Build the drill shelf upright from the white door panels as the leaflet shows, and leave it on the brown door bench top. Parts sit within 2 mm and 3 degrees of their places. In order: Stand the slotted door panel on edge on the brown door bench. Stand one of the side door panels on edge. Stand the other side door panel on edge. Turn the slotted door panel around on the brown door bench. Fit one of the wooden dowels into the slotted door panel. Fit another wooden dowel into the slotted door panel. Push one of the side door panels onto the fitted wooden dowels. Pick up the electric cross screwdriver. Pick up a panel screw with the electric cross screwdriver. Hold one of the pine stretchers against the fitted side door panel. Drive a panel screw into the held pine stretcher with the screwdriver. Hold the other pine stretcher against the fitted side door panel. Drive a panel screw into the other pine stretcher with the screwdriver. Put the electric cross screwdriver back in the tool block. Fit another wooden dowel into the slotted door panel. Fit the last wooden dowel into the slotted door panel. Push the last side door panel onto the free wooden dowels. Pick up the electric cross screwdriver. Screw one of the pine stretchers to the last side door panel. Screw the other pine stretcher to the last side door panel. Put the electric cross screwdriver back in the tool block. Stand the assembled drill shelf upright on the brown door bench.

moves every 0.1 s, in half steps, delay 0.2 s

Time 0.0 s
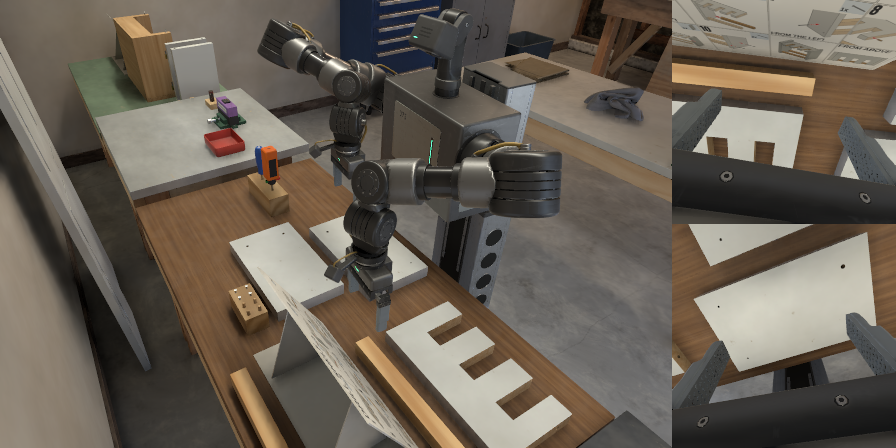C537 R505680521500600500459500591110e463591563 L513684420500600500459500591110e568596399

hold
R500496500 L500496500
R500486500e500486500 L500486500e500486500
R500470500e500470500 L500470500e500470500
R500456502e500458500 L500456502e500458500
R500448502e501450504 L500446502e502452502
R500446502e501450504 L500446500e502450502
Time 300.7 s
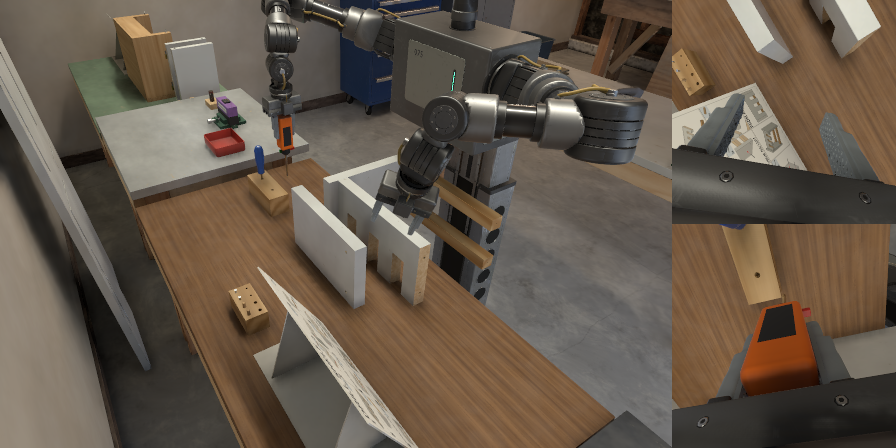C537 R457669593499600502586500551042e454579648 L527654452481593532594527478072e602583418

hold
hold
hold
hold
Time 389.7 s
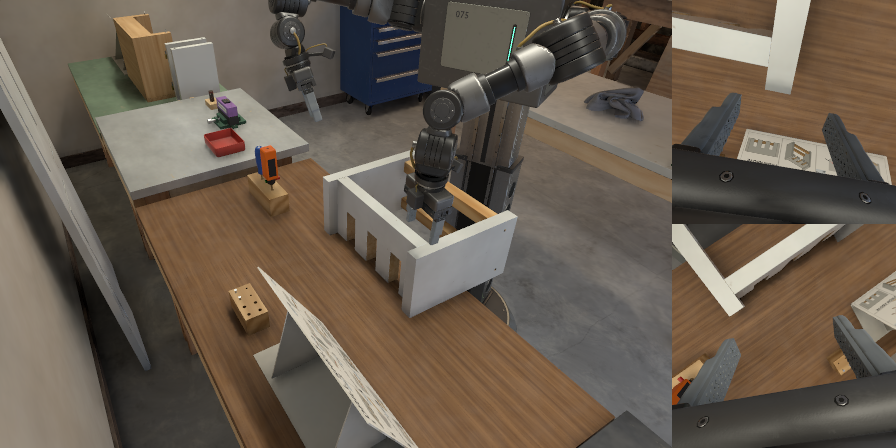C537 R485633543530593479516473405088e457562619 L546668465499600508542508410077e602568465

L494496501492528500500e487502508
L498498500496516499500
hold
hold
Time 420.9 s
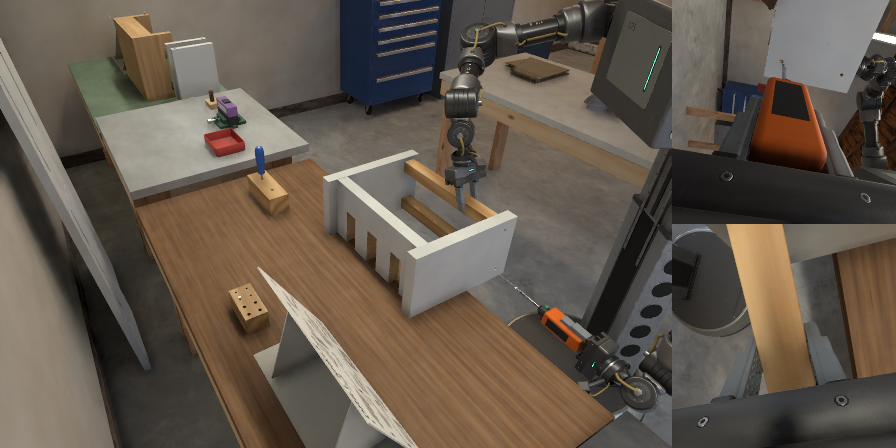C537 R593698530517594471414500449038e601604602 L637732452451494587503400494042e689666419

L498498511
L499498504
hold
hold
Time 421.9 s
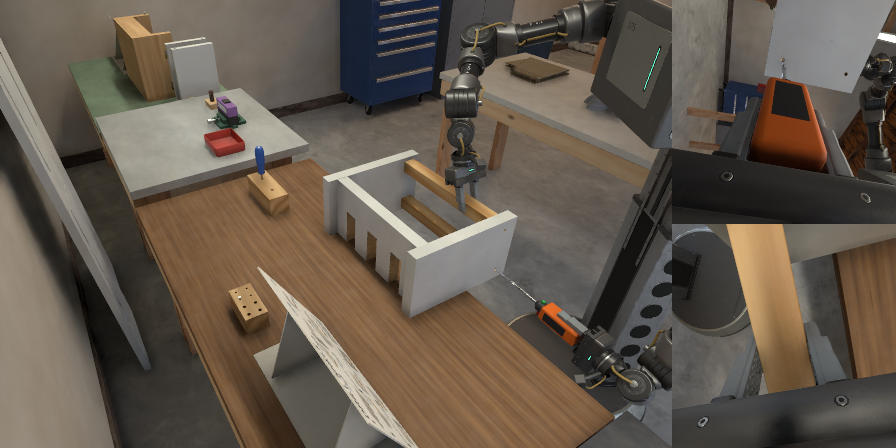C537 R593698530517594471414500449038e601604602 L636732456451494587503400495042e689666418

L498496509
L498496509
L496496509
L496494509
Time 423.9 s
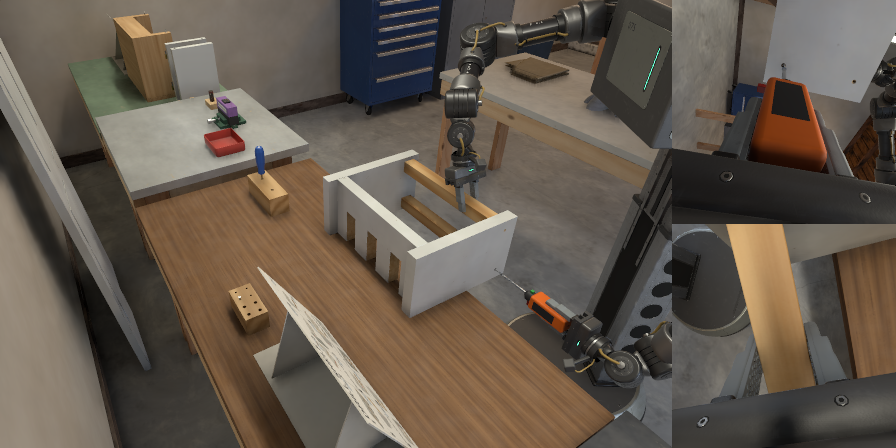C537 R593698530517594471414500449038e601604602 L631729463451500587500400500042e686660410

L499498506
R507500495 L497496507
R509498492 L496496509
R510498490 L496498509
R512498486e498494488 L494498511
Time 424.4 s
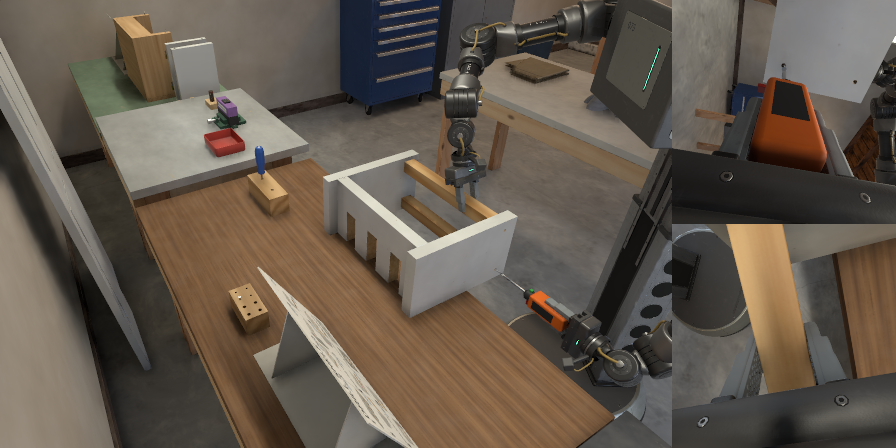C537 R593698530517594471414500449038e601604602 L631729464451500587500400500042e686660410

R513498485 L494496513
R515498483 L493496516
hold
hold
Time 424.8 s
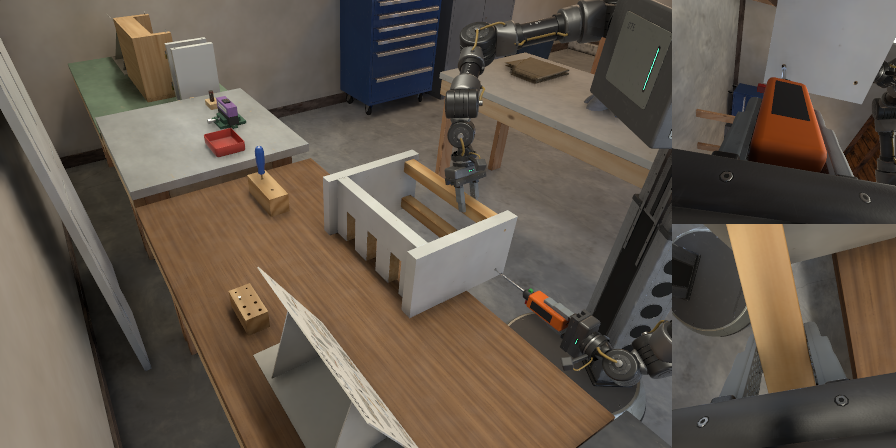C537 R593698530517594471414500449038e601603601 L631729465451501587500400501042e686660410

hold
hold
L491496518
L488496521
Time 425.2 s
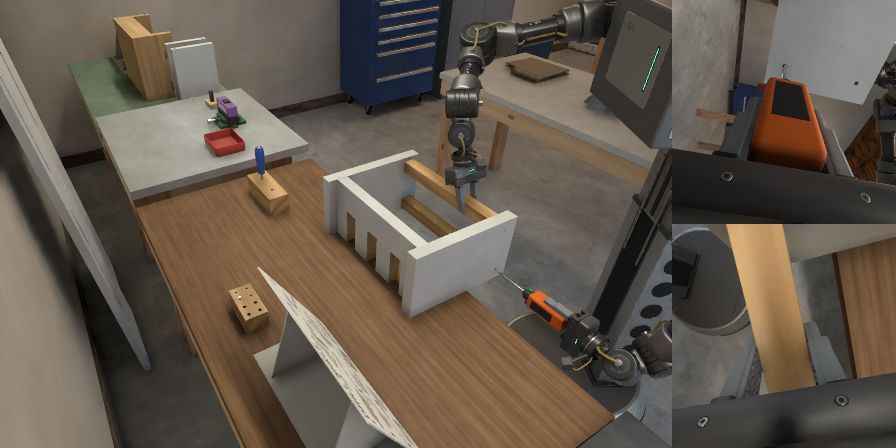C537 R593698530517594471414500449038e601603601 L631729465451501587500400501042e686660410

L486496525
L487494527
L485494527
hold
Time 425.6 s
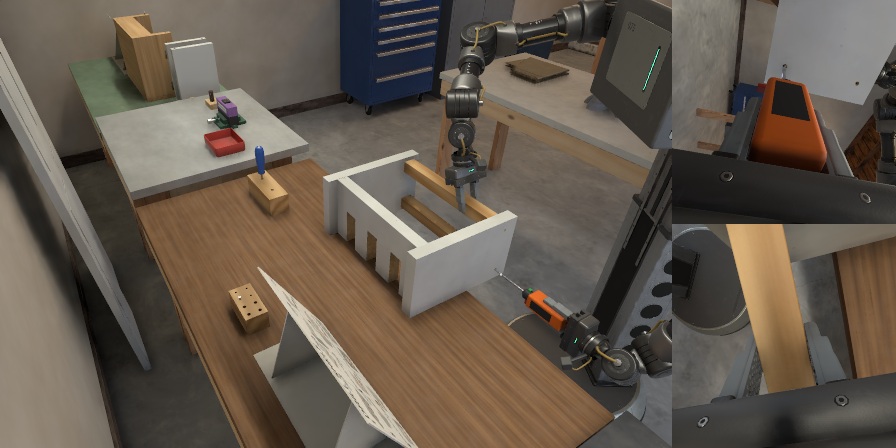C537 R593698530517594472414500449038e601603601 L631730465451501587500400501042e685660410

L485494527
L483496528
hold
L483494528
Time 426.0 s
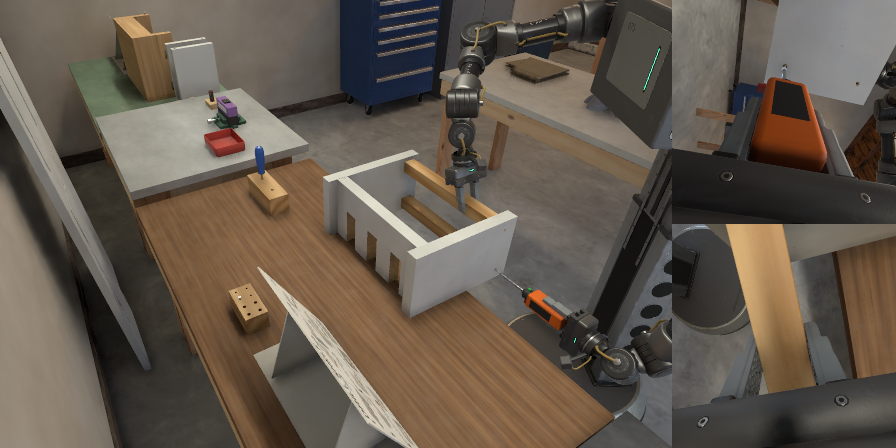C537 R593698530516595472414500449038e601603601 L630729466451501587499400501042e685660410

hold
L483494528
hold
L483494530
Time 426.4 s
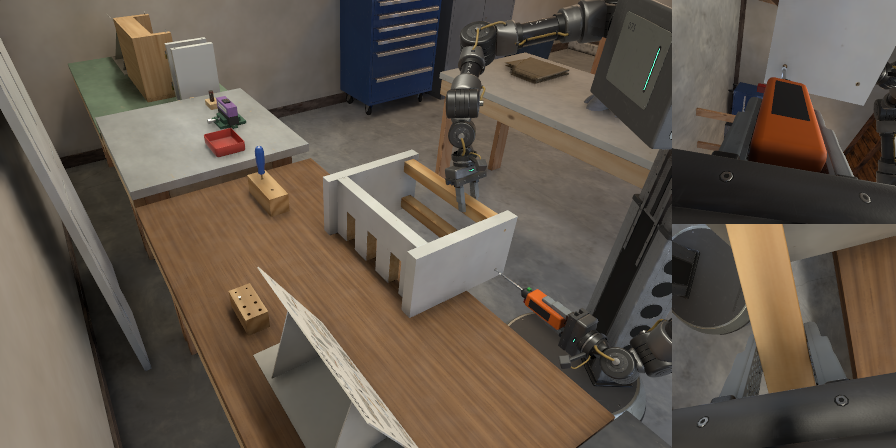C537 R593698530516595472414500449038e601603601 L630730466451501587499400500042e685660410

hold
hold
L483494528
hold
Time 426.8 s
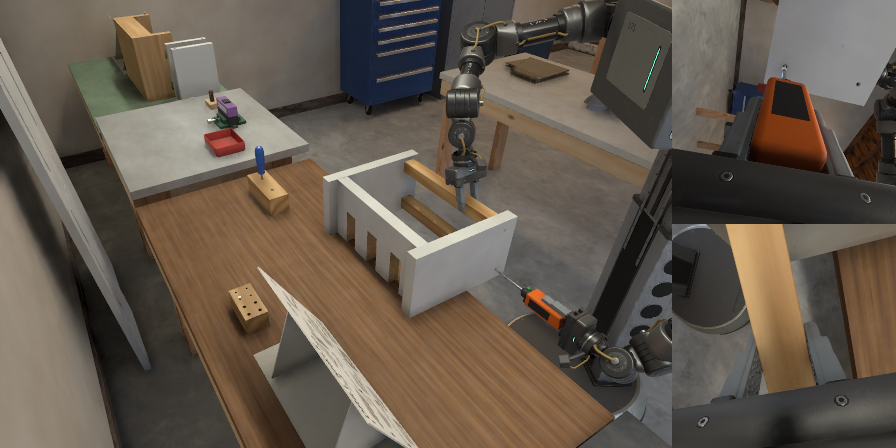C537 R593698530516595472414500449038e601603601 L630729466451501587499400500042e685660410

L483494528
L483494530
hold
hold
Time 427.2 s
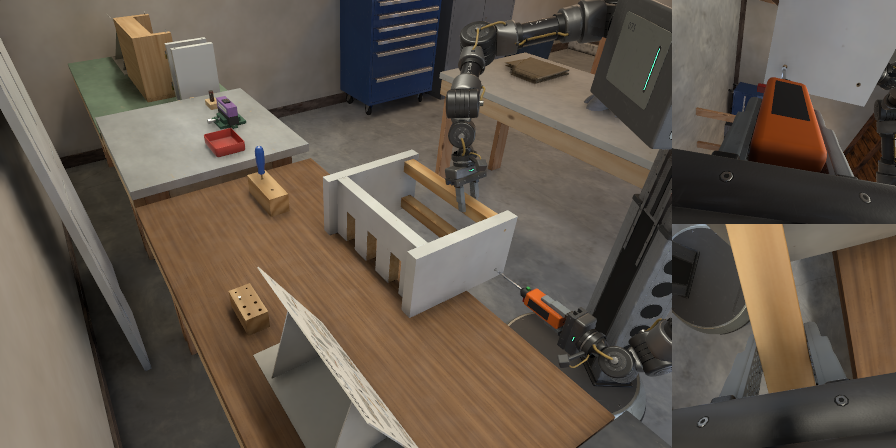C537 R593698530516595472414500449038e601603601 L630729467451501587499400500042e684660410

L483494530
hold
hold
L483494528
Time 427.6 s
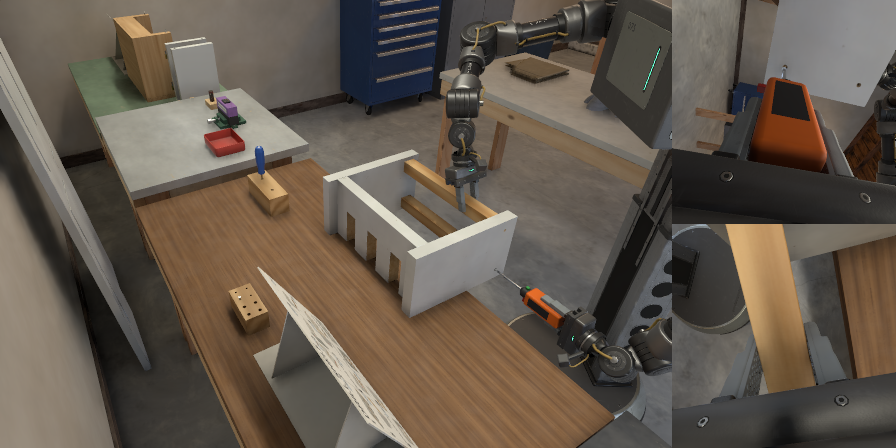C537 R593698530516595472414500449038e601603601 L630730467451501587499400500042e684660410

L483494528
L483494530
hold
L483494528
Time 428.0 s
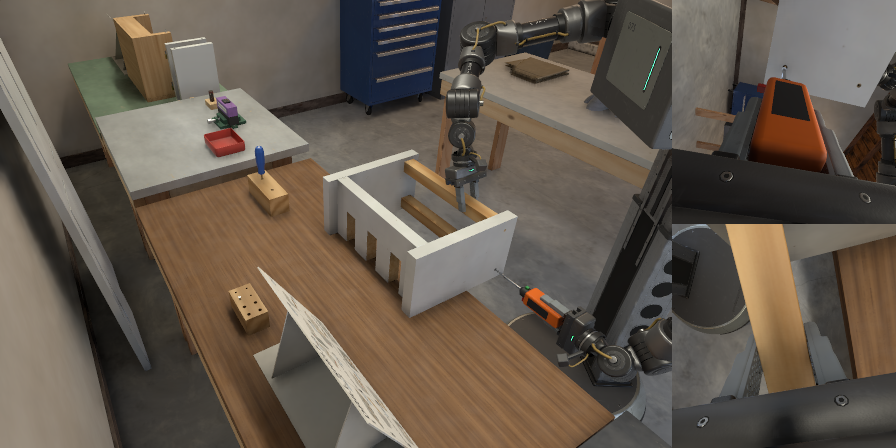C537 R593698530516595472414500449038e601603601 L630730467451501587499400500042e684661410

L483494528
L483494528
L483494530
hold
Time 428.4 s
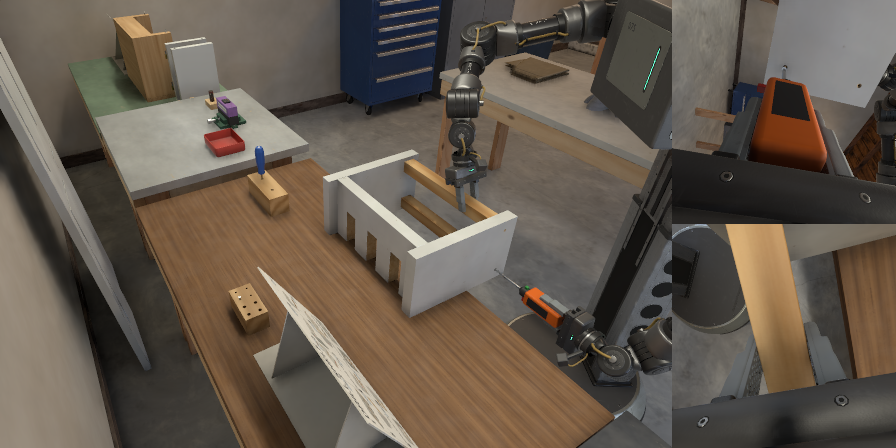C537 R593698530516595472414500449038e601603601 L629730468451501587499400500042e684661410

hold
L483494528
L483494528
L483494530
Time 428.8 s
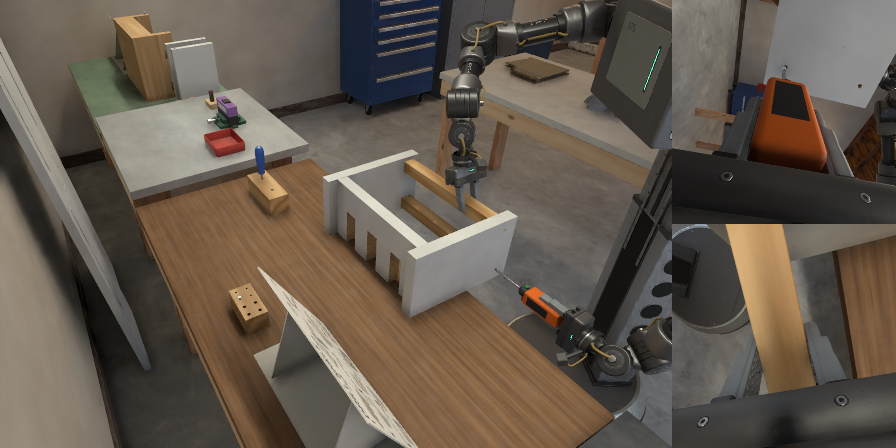C537 R593698530516595472414500449038e601603601 L629730468451501587499400500042e684661410

hold
L483494528
L483494528
L483494528
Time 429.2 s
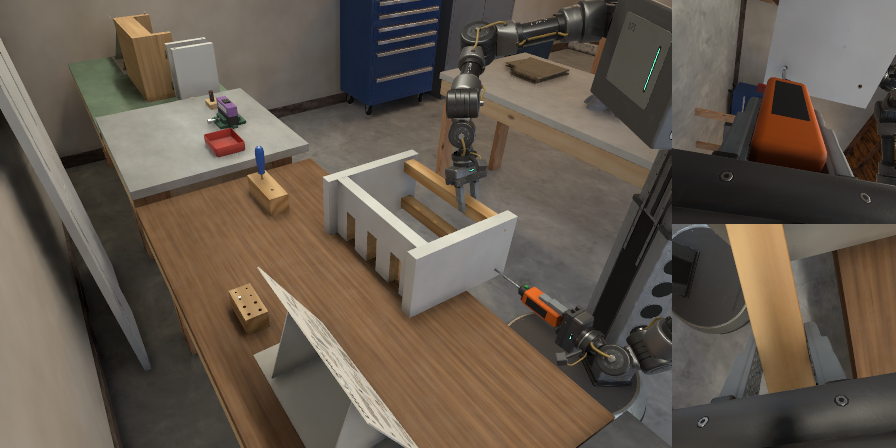C537 R593698530516595472414500449038e601603601 L629730468451501587499400500042e684661410

L483494530
hold
hold
L483494530
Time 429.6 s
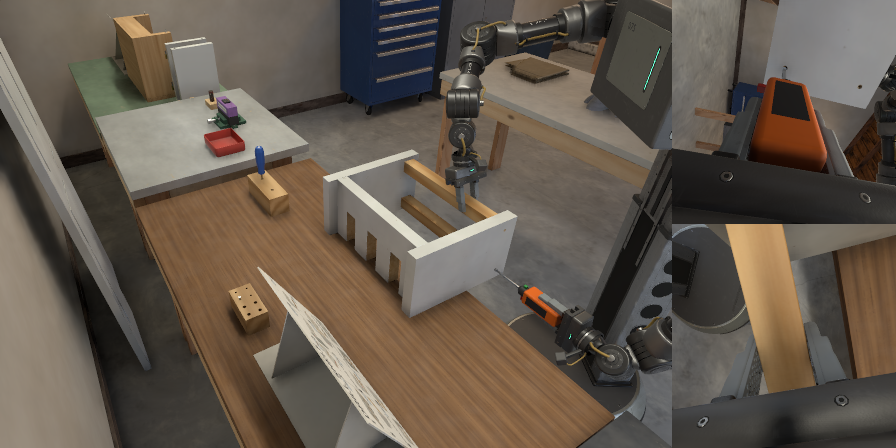C537 R593698530516595472414500449038e601603601 L629730468451501587498400500042e684661410

hold
L483496528
hold
L483494528
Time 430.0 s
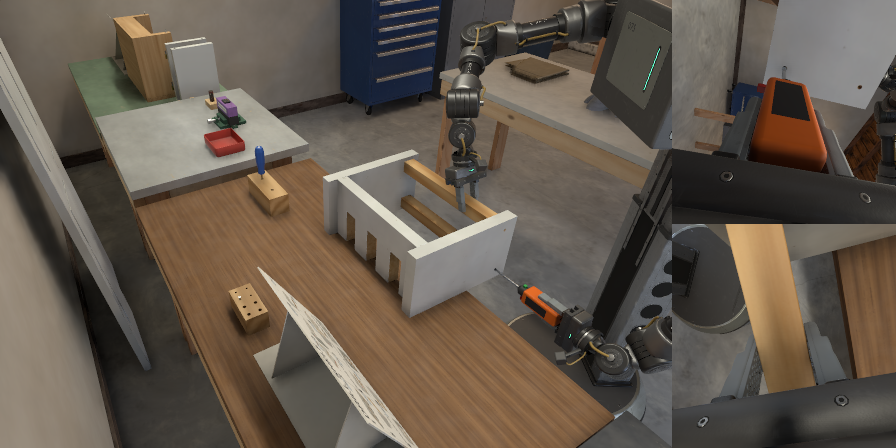C537 R593698530516595472414500449038e601603601 L629729469451501587498400500042e684661410

L483494530
hold
hold
hold
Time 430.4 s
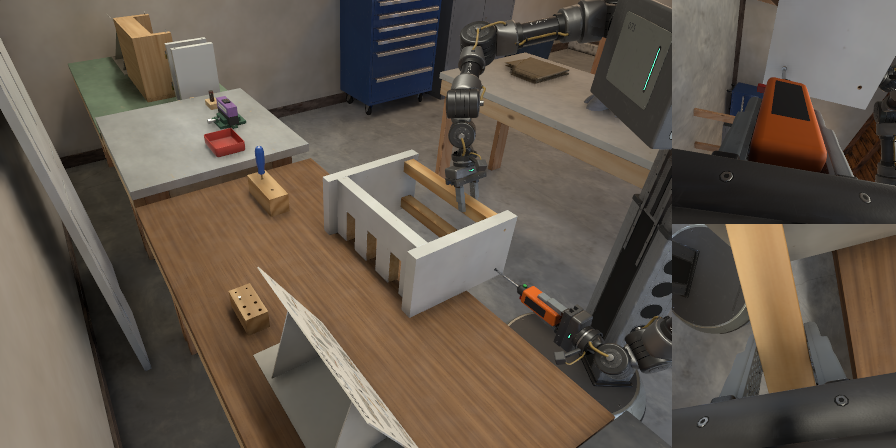C537 R593698530516595472414500449038e601603601 L628729469451500587498400500042e684661410

L483494528
hold
L483496528
L483496530
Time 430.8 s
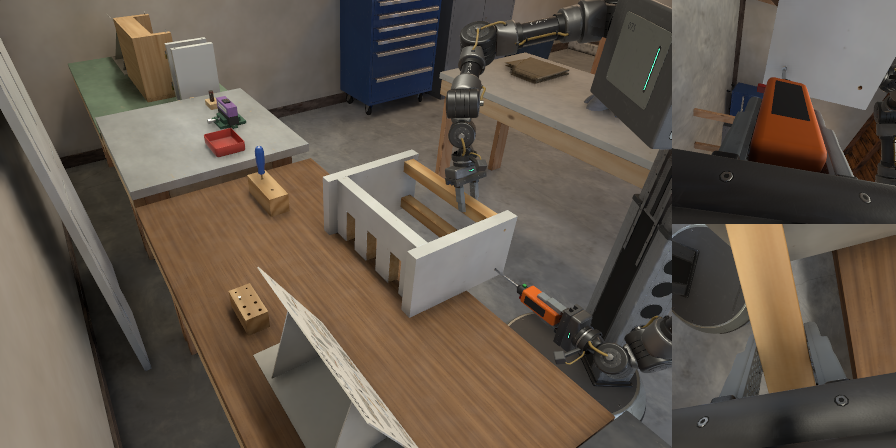C537 R593698530516595473414500449038e601603601 L628729469451500587498400500042e684661411

hold
hold
hold
hold
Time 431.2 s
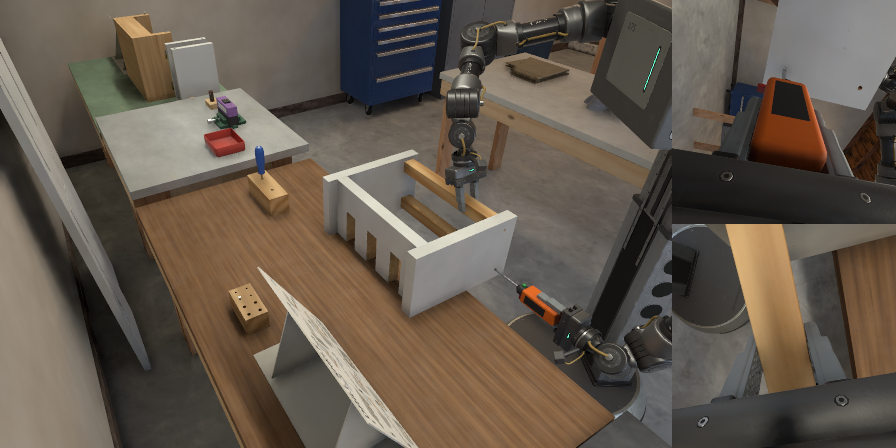C537 R593698530516595473414500449038e601603601 L628730470451500587499400499042e684661411

L483494528
hold
L483494528
hold
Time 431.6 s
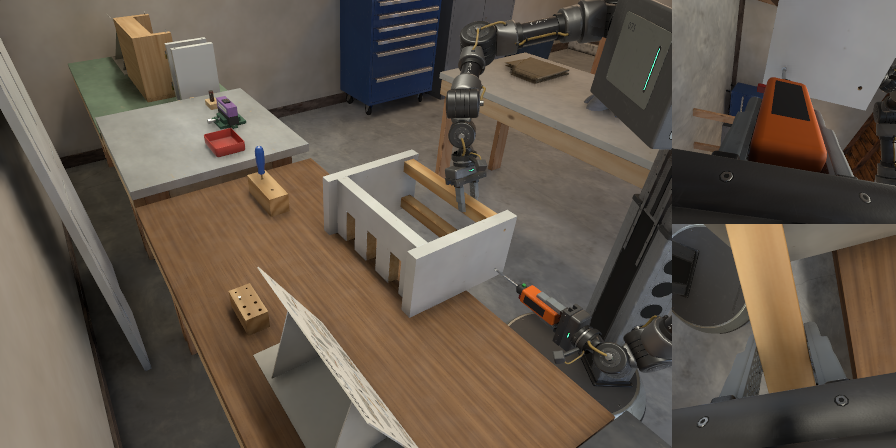C537 R593698530516595473414500449038e601603601 L628730470451500587498400499042e683661411

L483494530
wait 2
R515498481 L483496528
R513498485 L484496525
R510498490 L486496523499500504500
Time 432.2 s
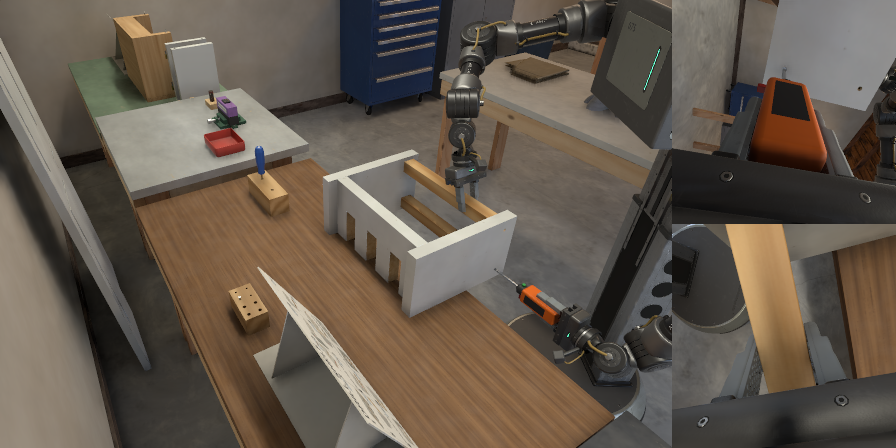C537 R593698530516595473414500449038e601603601 L628729470451500587498400499042e683661411

R507498495 L489496518
R506498497 L494498511500500502500
R504498499 L500498502
L508498488
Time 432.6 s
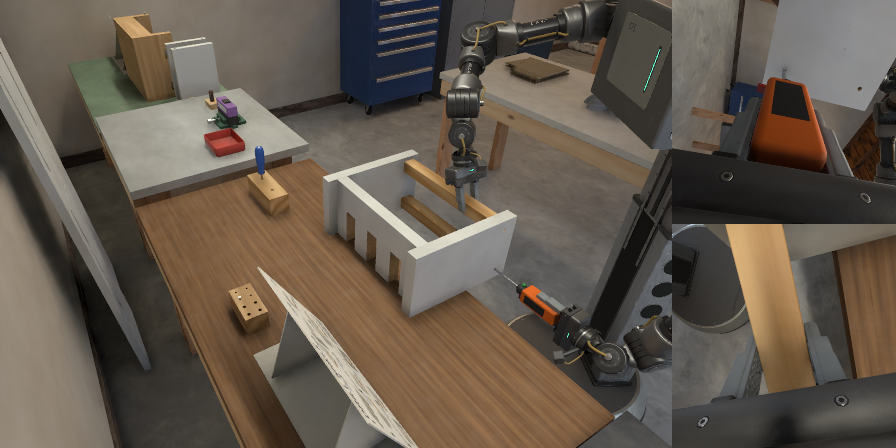C537 R593698530516595473414500449038e601603601 L628730470451500587498400499042e683661411

L515498473500500500500
L522498463
L522498463
L518498474
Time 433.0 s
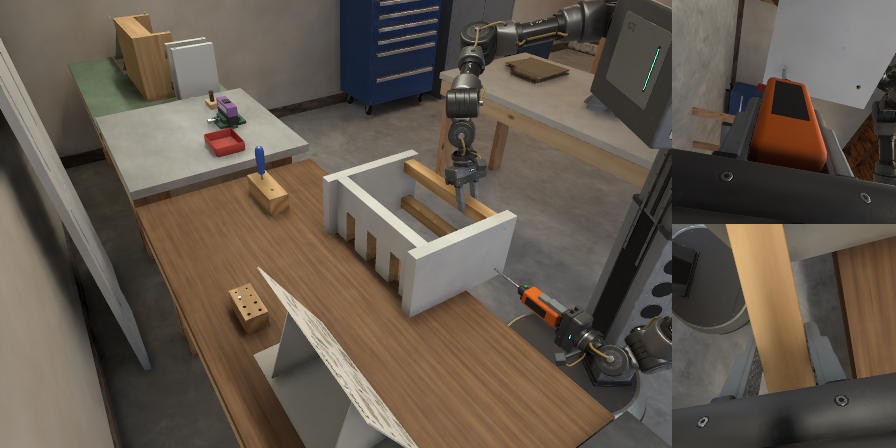C537 R593698530516595472414500449038e601603601 L629730468451500587498400499042e685661411

L513498483
L507498493
hold
hold
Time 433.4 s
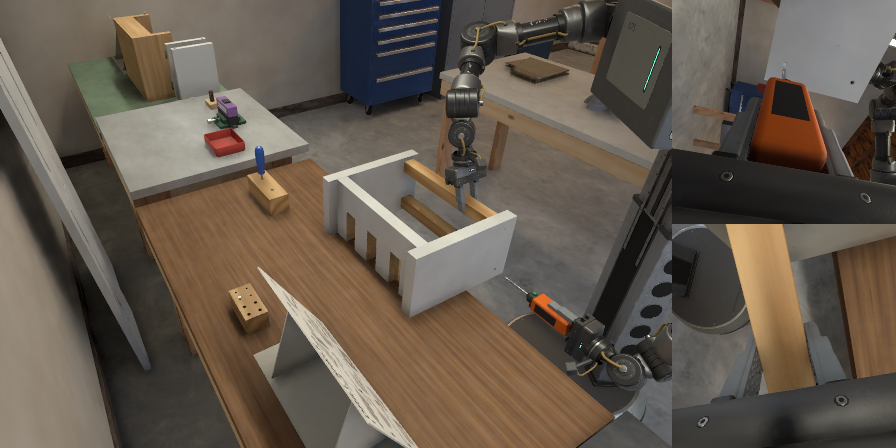C537 R593698530516595472414500449038e601603601 L633730462451500587498400499042e687660409

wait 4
L500498502
hold
hold
hold
R504500499 L500480500497504505500
R502502502498498498515 L498458500494508511500
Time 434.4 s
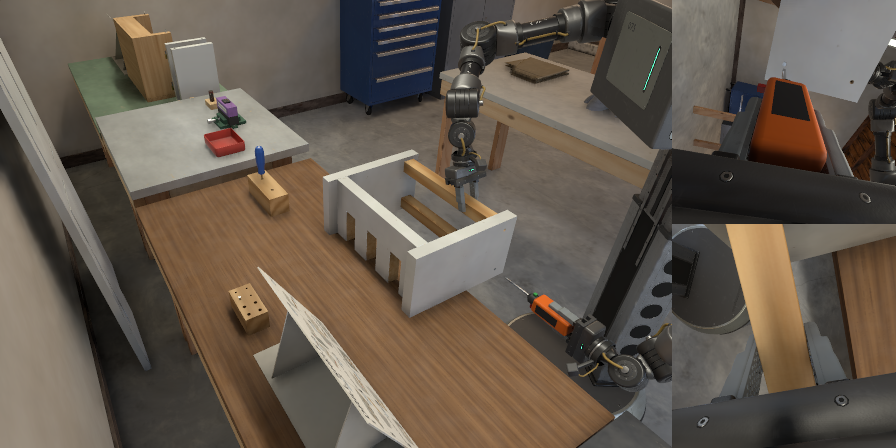C537 R593698530516595472414500449038e601603601 L633730461451500587498400499042e688660410

R502504502 L495426497491514518500
R502504502500498498534 L495402495488520525500
L494378491485526529500
R500500500 L494364491482528534500e429366406
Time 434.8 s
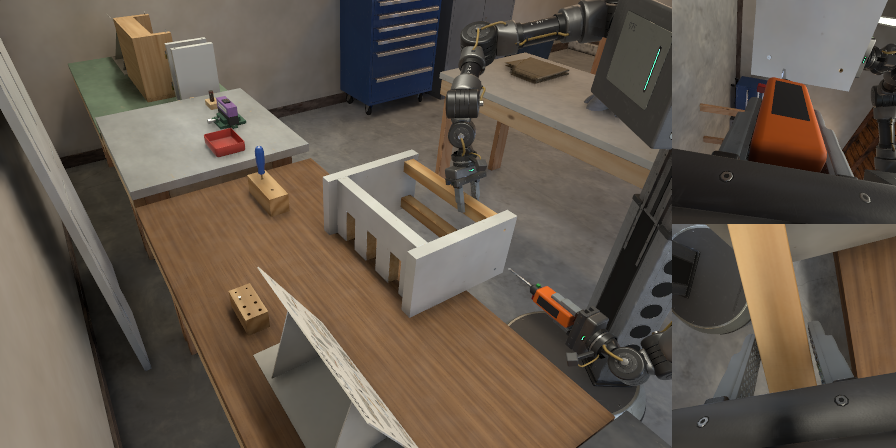C537 R593698531517594472414500449052e601603601 L632720461457500590506400503042e685654401

L496366489482530536500
L496378489480532536500
R499488504 L496404489481534538500
R496472509 L496434489479534541500
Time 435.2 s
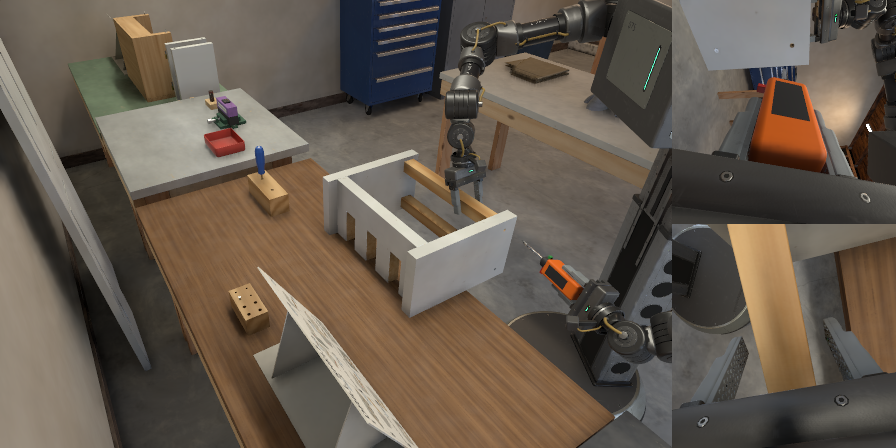C537 R593698531517594472414501449072e601603601 L631695459474504596530405512042e672629383

R491448516 L494466489480536543500
R488430521 L492486487478536543500
R484412534500498502500 L489500486478536543500
R486406545498498502500 L489504486476536543500
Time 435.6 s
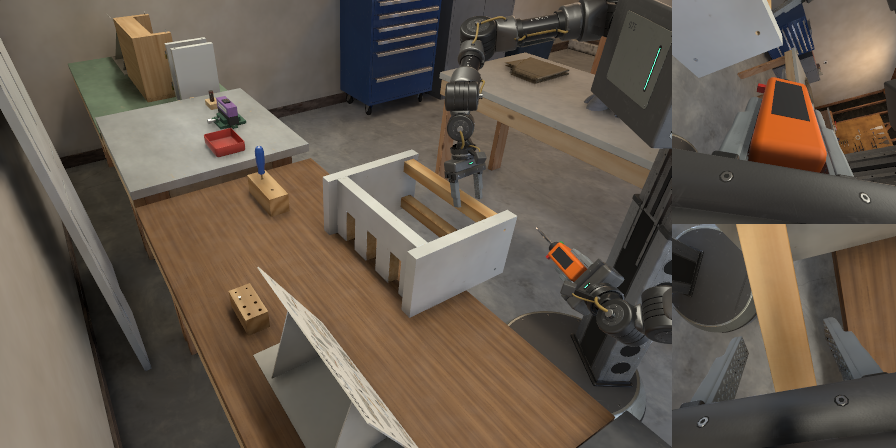C537 R592691533517594472414500449072e600600603 L630683457495514599559420514042e665611377

R490408565497496505500 L489504486476538543500
R495416580497494507500 L489504486476538543500
R501422600496492509500e528436605 L487504484476538543500
R504428609496492509500e538440615 L487506484476536543500
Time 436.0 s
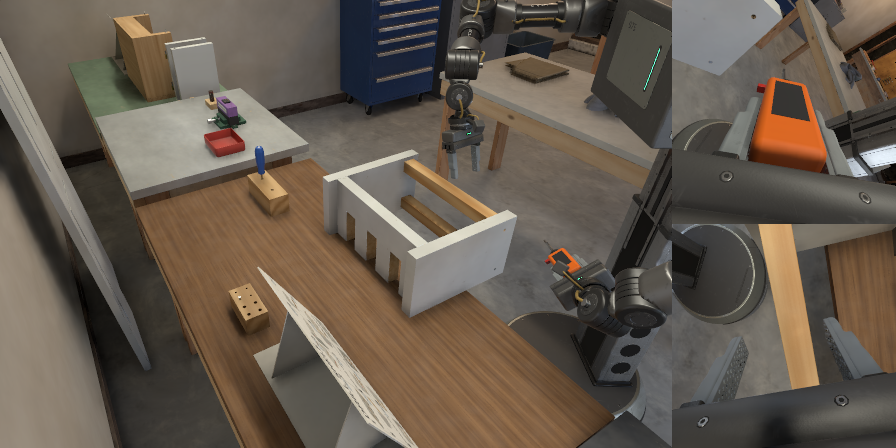C537 R589673543515595471415497447072e601588614 L628684454512531594582444508042e658605377

R506428617494490511500e553444616 L486506482476536543500
R506428617494490511500 L484504483476536543500e469468506
R508432617494490511500 L484504481478536543500
R505432615494490511500 L482504481478536543500
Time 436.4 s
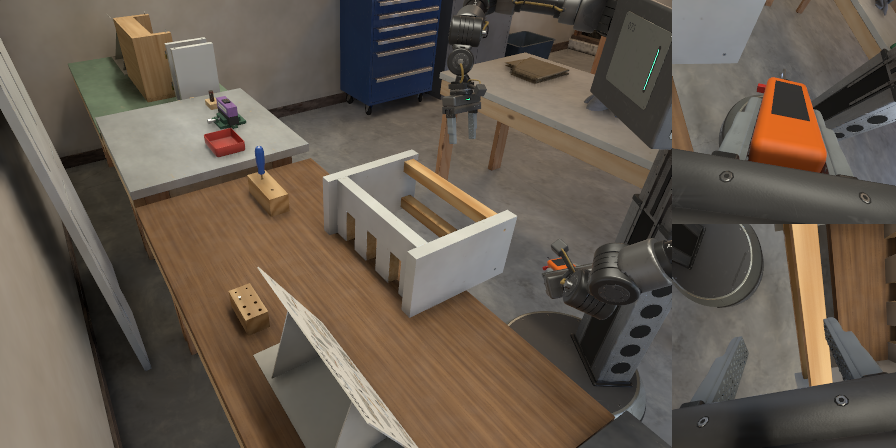C537 R590660562510595469419490443072e609576636 L625686451521548585594468495042e652599378

R505432615496490511500 L484506481475536541500
R505430613496490511500 L482504481475536541500
R505438603496492509500 L482504481477536541500
R505446589496492509500 L480504481478536543500
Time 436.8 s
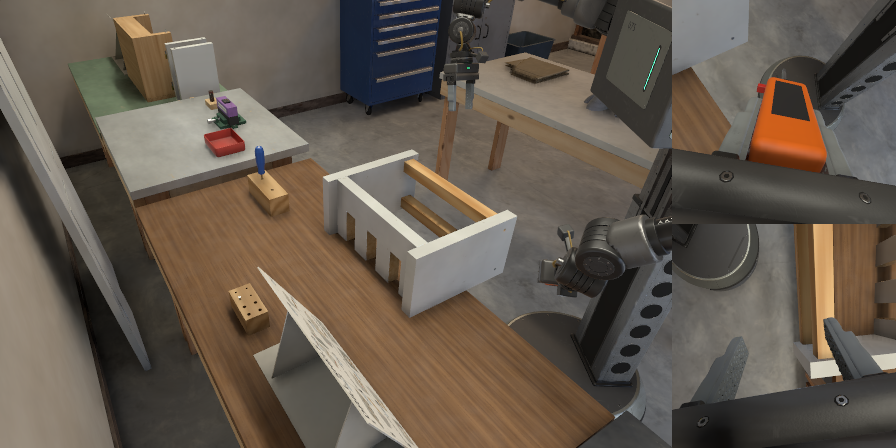C537 R591644588504594466425480437072e624567658 L622687447523570567595497470042e648594379

R502460567497494507500 L480502481478536543500
R502474544499496504500 L478502480478534543500
R500488522 L480500479479536539500
L478498480482540536500
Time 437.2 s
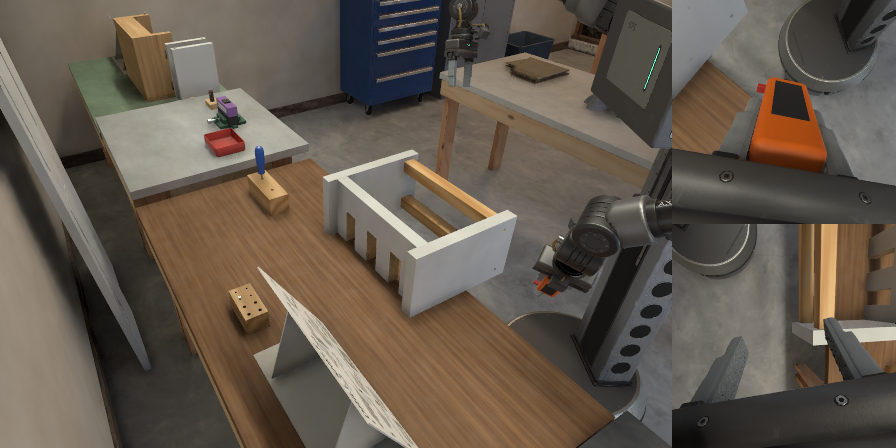C537 R592635604500593463429474435072e639564670 L618688444516584552585516449042e648591379

L478494482488546531500
R500500500 L478490482490550524500e487488505
Re502494500 L481486483493554518500e478482510
L483484483494556513500
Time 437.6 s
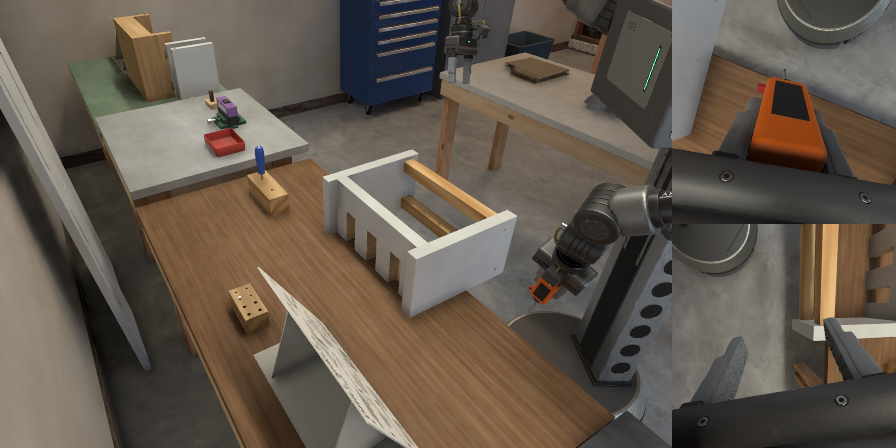C537 R592633606499593463430473434072e641564671 L613688439505592538557528423042e648589378

L483482483496558513500
L484484483496560513500
L482484481496560513500
L483484483496558513500
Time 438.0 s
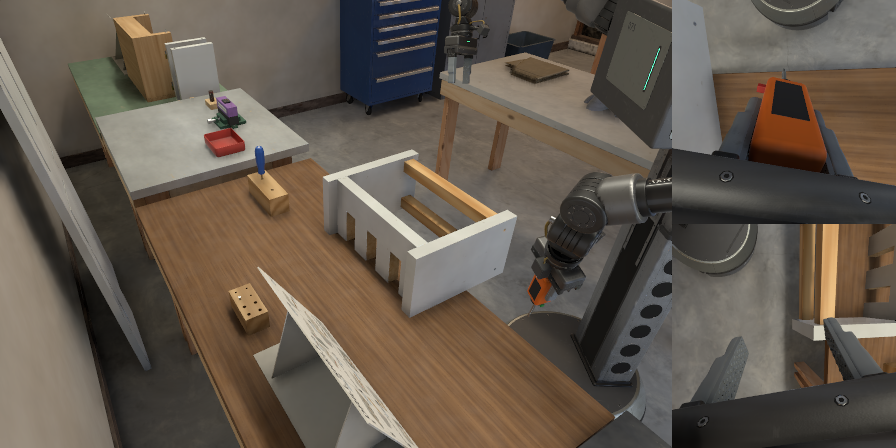C537 R592633606499593463430473434072e641563671 L609685436509594532519529406042e643586380

L480484481494558513500
L480484481494558513500
L480482481496560511500
L480484481496558511500
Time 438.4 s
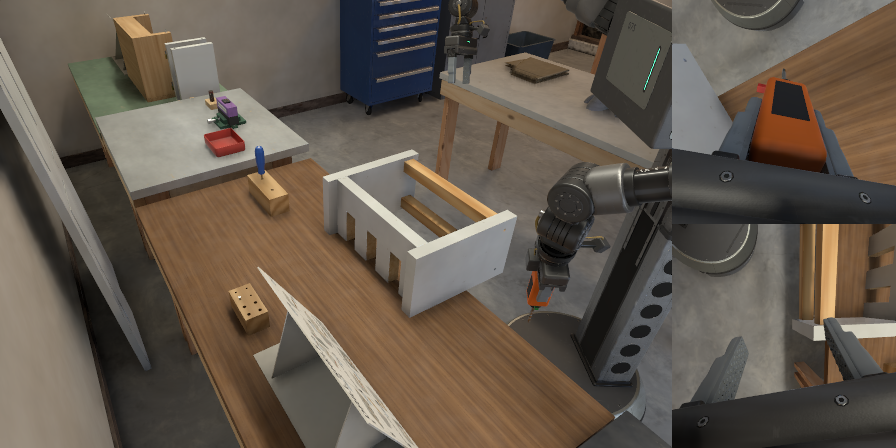C537 R592633606499593463430473434072e641563671 L606683432512596524477526406042e639583383

L480484481496558513500
L480484481494558513500
L480482481494560513500
L479482484496560511500
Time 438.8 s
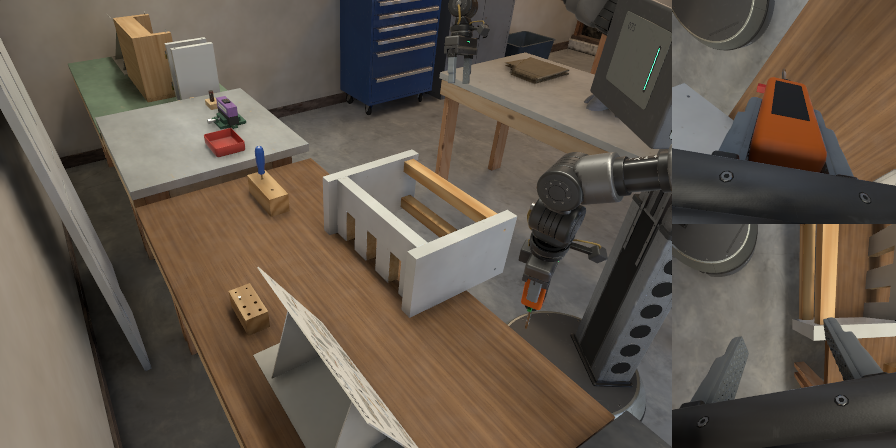C537 R592633606499593463430473434072e641563671 L601680428512598516440520423042e636580385

L478482482496558511500
L478480482496558513500
L478474482494560513500
L481472483496558511500
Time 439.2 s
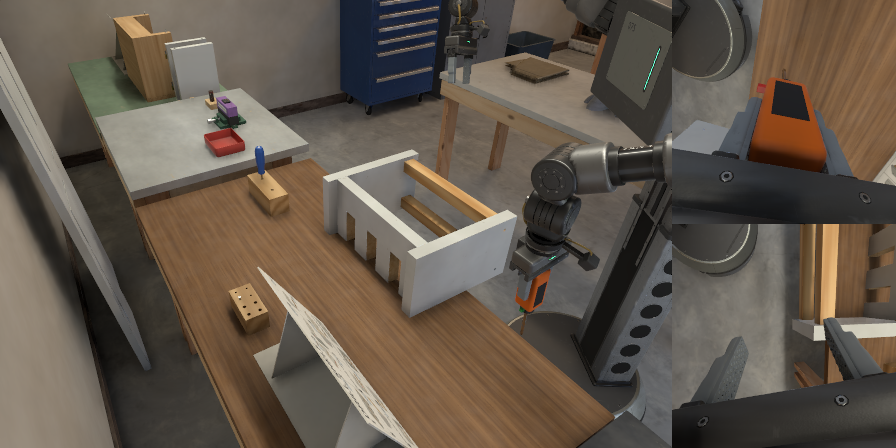C537 R592633606499593463430473434072e641563671 L597676424509599509412512454042e633578387

L481472485496552511500
L483476487496546511500
L486480490498536509500
L493486493499524504500
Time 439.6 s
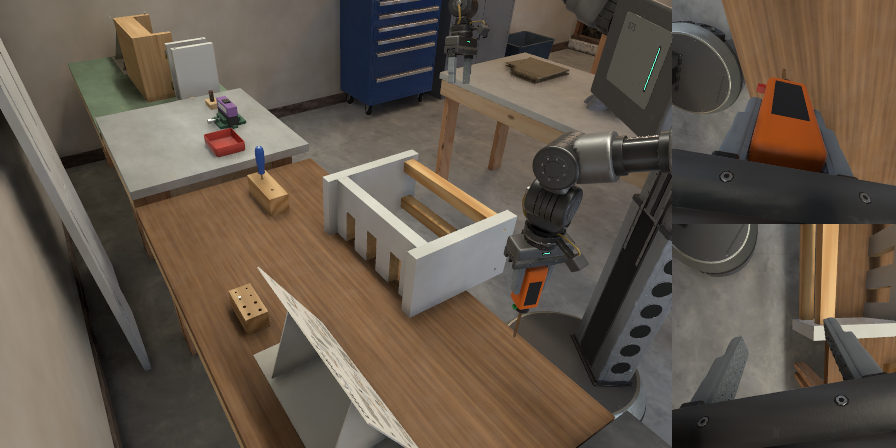C537 R592633606499593463430473434072e641563671 L593672421503600504401503490042e634575386

L495490497498512502500
hold
hold
L502498500
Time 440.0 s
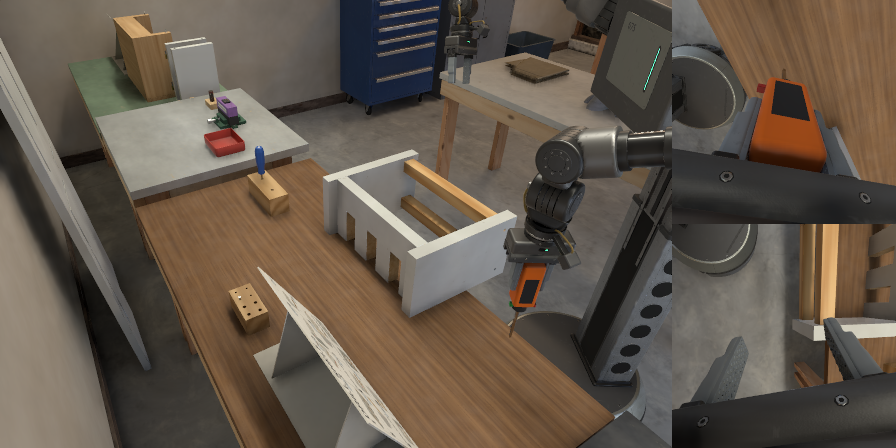C537 R592633606499593463430473434072e641563671 L591669420500600502400500506042e635573386

hold
B503500497
B512500489
B525500477
R493504503 L491500506 B537499465
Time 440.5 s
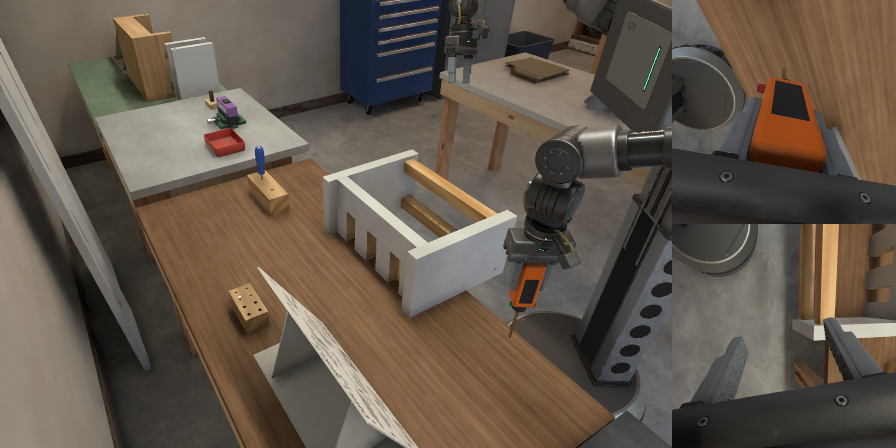C537 R593633607499593463429473434072e641563671 L591669420500600502400500506042e634573386

R489506506 B547498455
B555497449
L497498505 B560497445
B561497444
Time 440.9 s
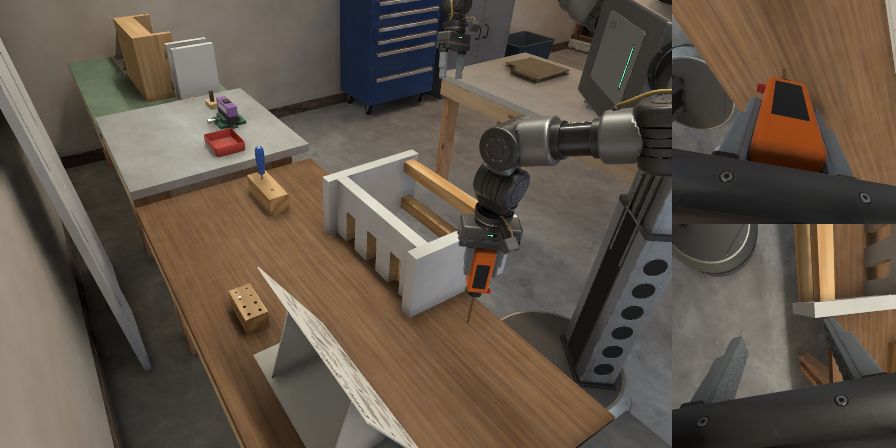C537 R586633618495593464423473442072e641563679 L566669433500600502401500516042e606573395

R506498501 B561497444
B557497447
B550498454
B540498463
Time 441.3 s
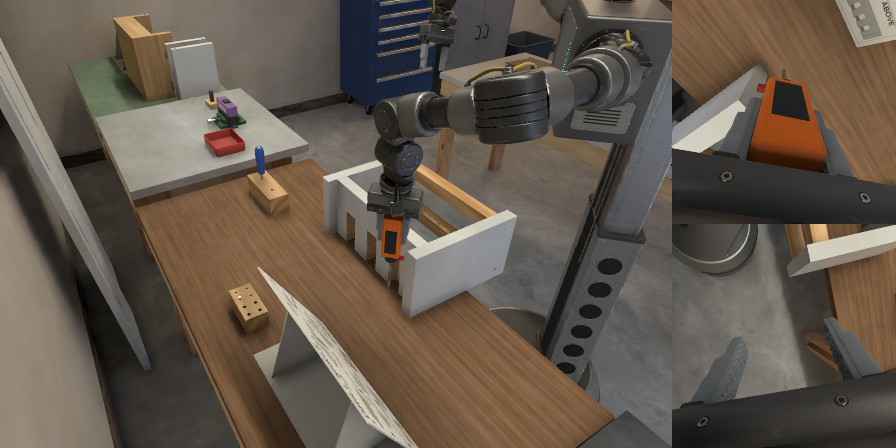C537 R577633642489593465414473456072e641563691 L524670463501600502405500532042e557573419

B529499474
B517499486
R507494493 L510494490 B508499497
R504496491 B511500505
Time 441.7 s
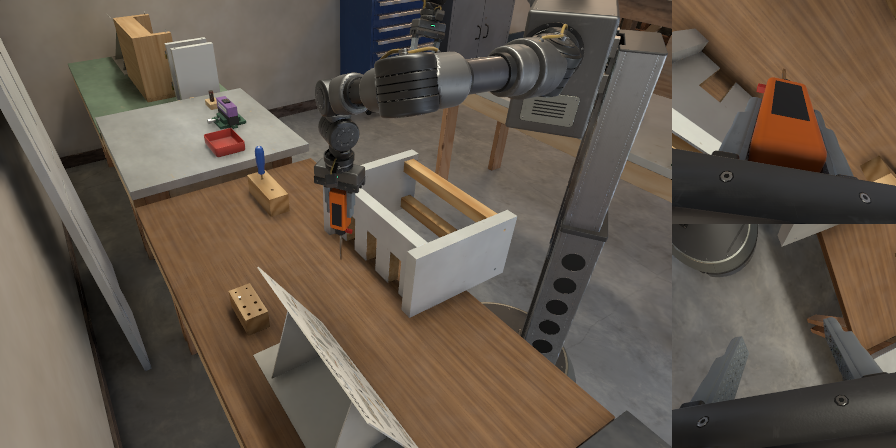C537 R572634660486593466410474466072e643563700 L499670488501600501410501543042e527573439

L503496495 B523500512
B537500518
B548501523
L489504506 B556501529
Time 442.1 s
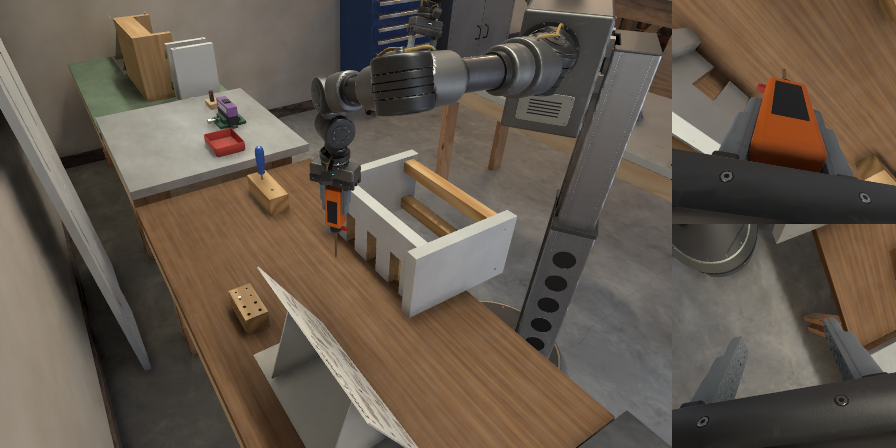C537 R569633660485593466410473466072e635563703 L497669488500600502410499543042e523573440

R492502501 B559501529
B560501530
B556501529
L504496497 B550501525
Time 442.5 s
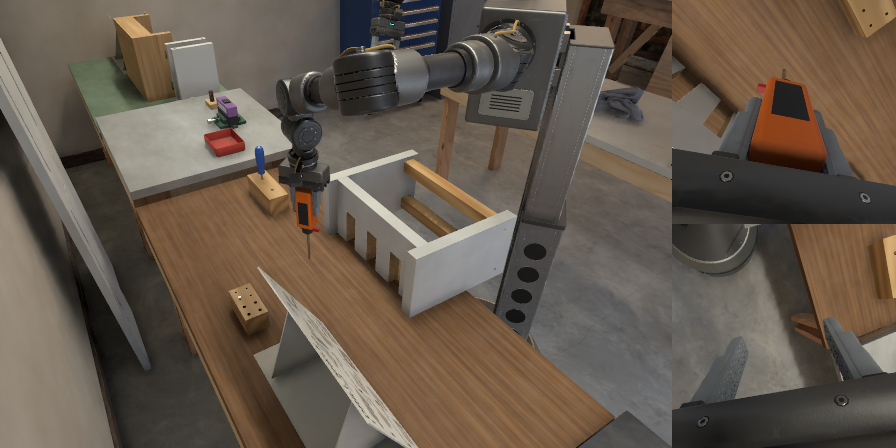C537 R535634664488593465413473459072e601563711 L477670487501600502406500535042e509573441

B542501520
B531501515
R508498500 L506494501 B518500508
hold
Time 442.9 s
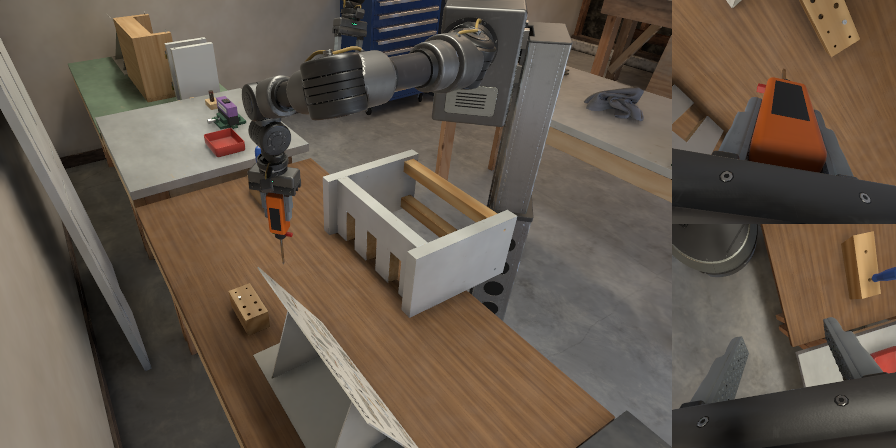C537 R505634664491593464416474452072e568563715 L462670482501600502404500528042e497573439

hold
hold
hold
L494500503
